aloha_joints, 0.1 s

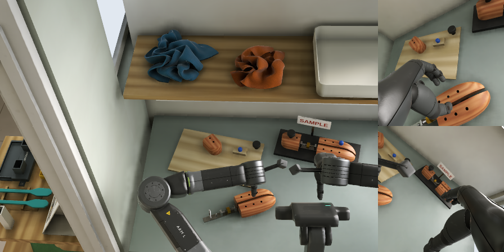R joints 145 28 -85 113 -85 95 -94, 434 -45 233, 0 0 -100, 100 0 0, 96, tips 15 -12 123, 21 106 124, 4 106 125, -13 107 122, -28 104 102. L joints 135 44 -106 120 81 -86 100, 497 164 75, -9 -9 -99, -91 -40 12, 44, tips 15 -17 125, 24 -76 125, 6 -76 125, -10 -41 65, -22 -39 59. Torso joints 126. Base. Camera -465 142 1580, 62 13 -77, 11 -99 -8
[2.349, 0.761, -1.853, 2.100, 1.406, -1.498, 1.745, 0.46, 0.015, -0.017, 0.125, 0.024, -0.076, 0.125, 0.006, -0.076, 0.125, -0.010, -0.041, 0.065, -0.022, -0.039, 0.059, 2.531, 0.487, -1.482, 1.975, -1.480, 1.658, -1.647, 1.00, 0.015, -0.012, 0.123, 0.021, 0.106, 0.124, 0.004, 0.106, 0.125, -0.013, 0.107, 0.122, -0.028, 0.104, 0.102, 0.126, 0.000, 0.000, 0.000]

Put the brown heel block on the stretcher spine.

[2.346, 0.773, -1.853, 2.088, 1.399, -1.482, 1.695, 0.54, 0.015, -0.012, 0.125, 0.024, -0.082, 0.125, 0.006, -0.082, 0.125, -0.010, -0.040, 0.066, -0.022, -0.039, 0.059, 2.531, 0.487, -1.482, 1.975, -1.480, 1.658, -1.647, 1.00, 0.015, -0.012, 0.123, 0.021, 0.106, 0.124, 0.004, 0.106, 0.125, -0.013, 0.107, 0.122, -0.028, 0.104, 0.102, 0.126, 0.000, 0.000, 0.000]
